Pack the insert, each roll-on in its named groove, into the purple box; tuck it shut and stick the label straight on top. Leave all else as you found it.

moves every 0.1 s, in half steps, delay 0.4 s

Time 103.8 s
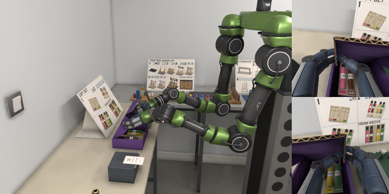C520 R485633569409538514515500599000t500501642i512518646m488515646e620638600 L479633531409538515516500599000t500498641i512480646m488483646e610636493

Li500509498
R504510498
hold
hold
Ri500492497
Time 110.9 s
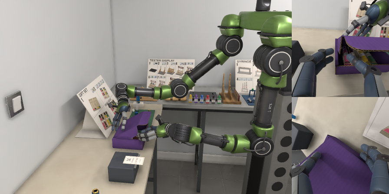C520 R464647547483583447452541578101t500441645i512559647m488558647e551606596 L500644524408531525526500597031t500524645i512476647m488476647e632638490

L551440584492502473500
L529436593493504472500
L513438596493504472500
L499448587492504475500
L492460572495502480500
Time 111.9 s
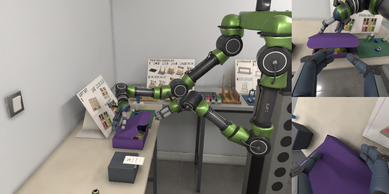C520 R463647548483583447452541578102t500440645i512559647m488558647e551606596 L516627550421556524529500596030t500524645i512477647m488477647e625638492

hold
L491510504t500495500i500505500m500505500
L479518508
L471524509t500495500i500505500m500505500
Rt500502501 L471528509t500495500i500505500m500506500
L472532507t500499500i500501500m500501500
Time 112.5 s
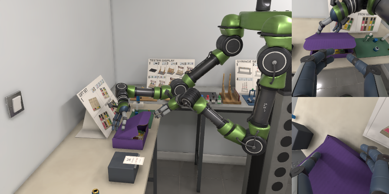C520 R464647547483583447452540578100t500440645i512558646m488558647e551606596 L516627551422558524530501596029t500523645i512478647m488478647e624638492

L476538505t500495499i500504499m500505499
L486542502t500489496i500509497m500509497
L491544500501500497500t500483493i500512496m500513495
L491542500499500494500t500485493i500511496m500511495
L486538502t500491497i500507498m500507498
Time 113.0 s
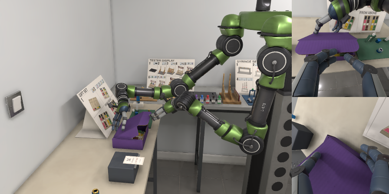C520 R464647547483583447452540578100t500441646i512558646m488558647e551606596 L510633553422558524530500595016t500518645i512484646m488484647e621637493

Rt500499500 L481530502497500495500t500499501i500501501m500500501
L478528504497500495500t500503503i500498502m500498502
Rm500499499 L476524505497500495500t500505503i500496503m500496502
L475520503499500494500t500506503i500494503m500496502
Rm500498499 L475516503499500494500t500506502m500496501
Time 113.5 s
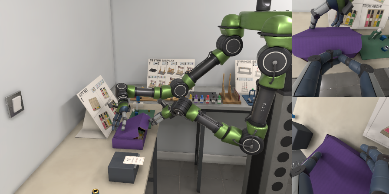C520 R464647547483583447452540578099t500442646i512558646m488559647e551606596 L508641553424560524530500595000t500504640i512495643m488495643e621637493

Rm500497500 L477512502499498494500t500507503i500489504m500494502
R504498500m500497501 L484508503497498495500t500506502i500487505m500495501
Li500485505
Rm500496501 L496502500499500498500i500485505
L499500498i500485505
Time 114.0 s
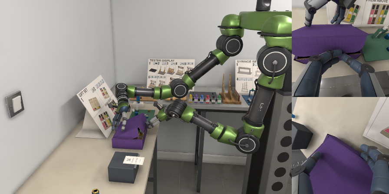C520 R464647547483583447452540578100t500441646i512558646m488560646e551606596 L503645554426563523530500595002t500511644i512495643m488489646e616637495

Rm500495501 Li500487504
R502498499500500500500 L502498499i500488504
hold
Rt500500499m500495501 Li500492503
Rm500495501
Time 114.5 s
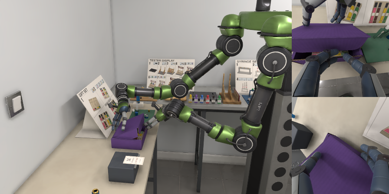C520 R464647547483583447452540578100t500441646i512558646m488560646e551606596 L502646554427564523530500595013t500515646i512485646m488486646e615636496

Rm500495501 Li500495502
hold
R504502498501500506500m500495501 L495504498i500497501
R506508499502500514500 L487508495
R508512498503500521500m500495501 L488514494i500498501
R508514498504502522500t500500501 L497514495i500498501
R508518498505500520500t500501501 L507514497i500498501
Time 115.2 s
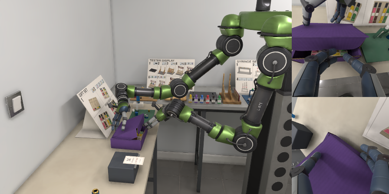C520 R463647547483583447451539578100t500441645i512558646m488558647e551606596 L502646554427564523530500596014t500515646i512482648m488486646e615636496

R507518497505500520500 L512510497
R507518497506500517500t500503501m500498500 L514506498i500499501
R507520497505500515500t500504501m500499499 L514502498i500499500
R505518496505500515500m500500499 L516498497i500500499
R505520496506500517500t500505502m500501500 L518496496
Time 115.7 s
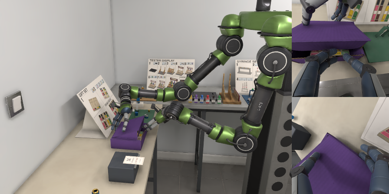C520 R463648548471580448446531578101t500438645i512558646m488555647e556612596 L502649554427565523529500596013t500515646i512483648m488486646e615636495

R505520496506502517500t500506501 L522490494i500500501
R505518497506502517500t500506501m500501500 L525488492i500501500
R505516497505502515500t500506501 L528482489
R504514500504502513500t500506501 L527478487i500502499
Rm500499501 L521482488
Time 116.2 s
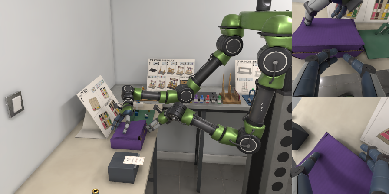C520 R464651547463578449443524579102t500439645i512558646m488557646e561616596 L505649553427564523529500596013t500515646i512484647m488486646e619637494

Rt500506501
R500504500t500506501m500498501
R498496501
R495478503t500507502
R492460506t500506501
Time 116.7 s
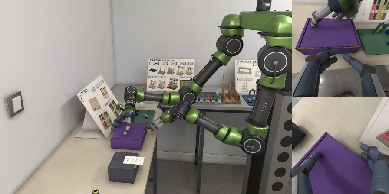C520 R464651547456575451441518579102t500440645i512558646m488559646e564618595 L510646551427564523530500596012t500515646i512486647m488486646e622637493

R493436512501500502500t500501500
R495420518t500496499m500501500
R498430514t500495499
R500456509
hold
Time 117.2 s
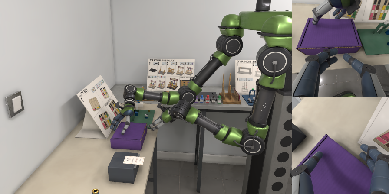C520 R462647548456576451442517580094t500446647i512558646m488557647e563617596 L510646551427564523530500596012t500515646i512486647m488486646e622637493

hold
hold
R502464499t500501500i500497501m500499500 L502466499t500502500i500498500m500498500
R502432499t500505500i500494501m500491500 L502432499t500507500i500493500m500493500
R502412499i500494500m500490500 L502412499
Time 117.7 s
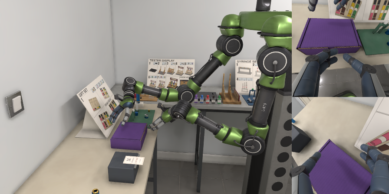C520 R462638550456576451442517579099t500441646i512558646m488558647e561616596 L510646551427564523530500596012t500515646i512486647m488486646e622637493

R503418501t500505500m500496500 L502418499
R502442499t500505500i500496500m500496500 L504444498
Rt500505500i500496500 L502468499
Rm500497500
Rt500514500i500488500m500489500
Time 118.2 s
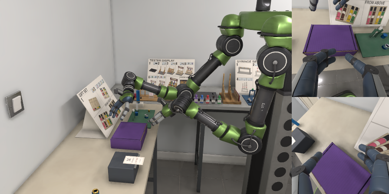C520 R462627550456575451442517579088t500446646i512552647m488550647e559614596 L510635551427564523530500596025t500522646i512480647m488480646e618637494

Rt500505500i500497500m500497500 L503498501
Rt500498500i500501500m500502500
R503494501 L503496501
R503486501e498488501 L502488499e498488501
R503472501e498472501 L502474499e498474501
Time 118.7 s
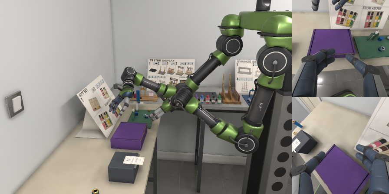C520 R462623550456576451442517579069t500457646i512543647m488543647e558613596 L510631551427564523530500596026t500522646i512479647m488479646e616637495

R502458499e498456501 L502458499e498458501
R504444498e497446499 L504444498e496448502
R504434498e496442500 L504434498e495444503
R502432499e496440500 L502432499e493444503
R502440499e497442499 L502440499e495444503
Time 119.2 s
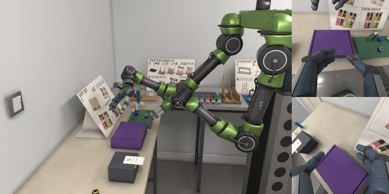C520 R462620550456576451442517579080t500451646i512547647m488548647e557610596 L510627551427564523530500596026t500522646i512479647m488479646e616633495

R502444499e498444501 L502444499e498444501
R503446501e500444500 L503446501e498444501
R503444501e498444501 L503444501e498444501
R503442501e498444501 L503444501e498444501
R504444498e497444499 L502444499e498444501
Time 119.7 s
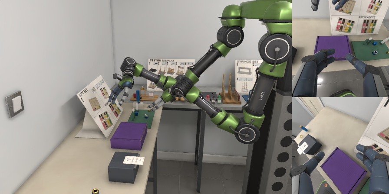C520 R462607550456576451442517579080t500451646i512547647m488548647e557598596 L510615551427564523530500596026t500522646i512479647m488479646e615622495

R502442499e497442499 L502444499e498444501
R502442499e497442499 L502444499e498444501
R502444499e498444501 L502444499e498444501
R504444498e500444500 L502444499e498444501
R504448498e500444500 L504448498e500444500
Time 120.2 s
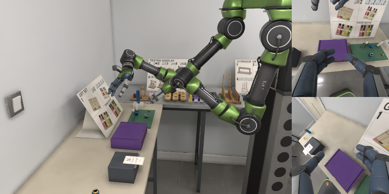C520 R462596550456576451442517579080t500451646i512547647m488548647e557587596 L510603551427564523530500596026t500522646i512479647m488479646e615611495

R504456498e502446499 L504456498e505446497
R503468501e500458500 L504470500e504458498
L503482501
hold
R502496499
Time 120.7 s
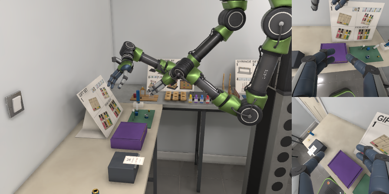C520 R462585550456576451442517579080t500451646i512547647m488548647e557576596 L510593551427564523530500596026t500522646i512479647m488479646e616600495

hold
hold
hold
B501498501
B506488506
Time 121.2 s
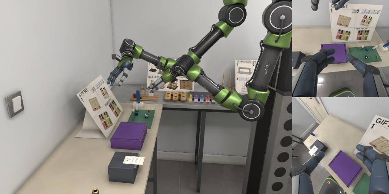C520 R462583550456576451442517579080t500451646i512547647m488548647e558573596 L510591551427564523530500596026t500522646i512479647m488479646e616597495

B513474513
B520461520
B523455523
B523454523
L501500502 B520460520
B515472515
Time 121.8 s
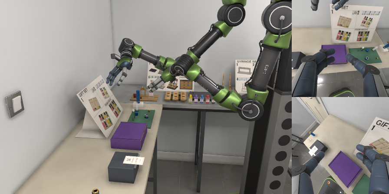C520 R459582550457576451439516578080t500451646i512547647m488548647e550573602 L507590552426564521527499596026t500522646i512479647m488479646e612597503

B507487507
hold
hold
hold
hold
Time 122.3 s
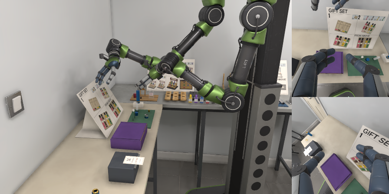C520 R444584560461575447434518573080t500451646i512548647m488548647e536573613 L492591565425565515520501598026t500522646i512479647m488479646e605597518

hold
hold
hold
hold
hold
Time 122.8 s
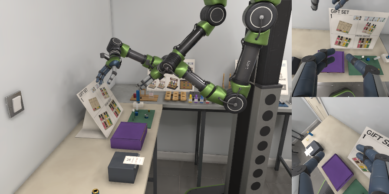C520 R446583557461576448434517573080t500451646i512548647m488548647e536573613 L494591562425564516520500598026t500522646i512479647m488479646e605597518

hold
hold
hold
R506530508503490505500 L507516472490506503500
R511562515506482513500 L516532441479512508500
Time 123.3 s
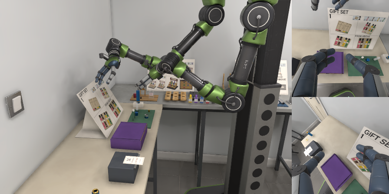C520 R446583558461576447434517573080t500451646i512548647m488548647e536573613 L493591563425564515520500598026t500522646i512479647m488479646e605597518

R518594520509472520500 L524548411469520510500
R522608523511468523500 L530556395464522513500
R523616525512464525500 L529560389462524514500
R522620527514464524500 L529562389462524514500
R522622527514464524500 L527564390460524513500
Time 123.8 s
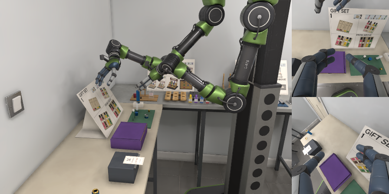C520 R446589560461575447429513570080t500451646i512548647m488548647e538575614 L494594558424564514524507597026t500522646i512479647m488479646e609597516

R522622527513464523500 L527564390460524513500
R522620527513464523500 L525562390460524513500
R522616527511464523500 L526562392460524513500
R518600524510468522500 L526562392460524513500
R516582519509474518500 L525560395460524513500
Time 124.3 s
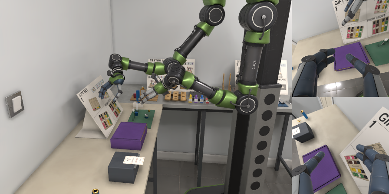C520 R450613564462573443414494550080t500451646i512548647m488548647e542578616 L499606535420559511538534586026t500522646i512479647m488479646e619598514

R510550511 L523560396460524513500
R507524505504492505500 L521560399460524513500
L519558400460524513500
L518556403460524513500
L517556405460524513500
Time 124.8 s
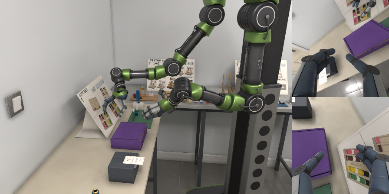C520 R453634569464572440407478529080t500451646i512548647m488548647e542578617 L504619513417555509547560565026t500522646i512479647m488479646e625598516

L516556408460524513500
L512554410460524513500
L508552414460524513500
L505550418460524515500
L504548425462524514500
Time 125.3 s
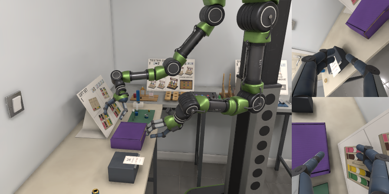C520 R454636570465572440407477527080t500451646i512548647m488548647e542578617 L507631493414549510549579537026t500522646i512479647m488479646e625598518

L503542437466520512500
L502534448471516509500
L502520468480510505500
L501510484
hold
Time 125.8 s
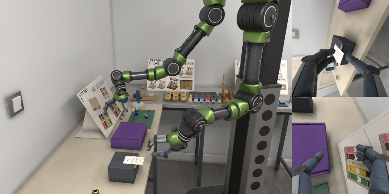C520 R454636570465572440407477527080t500451646i512548647m488548647e542578617 L508642476411543513544589506026t500522646i512479647m488479646e621598516

hold
hold
L486504502t500495500i500504500m500504500
L468508502t500497499i500502499m500501500
L455510504t500494498i500505499m500504499
